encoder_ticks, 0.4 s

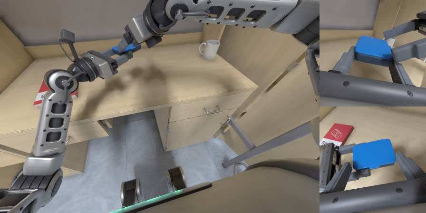R joints 106 39 -92 111 -111 49 45, 524 -21 204, 64 52 -57, 64 -77 1, 90. L joints 29 15 -20 112 -124 45 -16, 534 19 172, 64 -77 0, -77 -64 2, 64. Torso joints 240. Camera 114 -18 348, 62 -15 -77, -24 -97 0
3259,2494,1003,3308,787,2608,2556,90,2383,2224,1817,3327,633,2556,1862,64,240

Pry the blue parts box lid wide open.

3244,2560,1018,3394,707,2589,2613,29,2370,2190,1845,3327,631,2585,1965,54,240
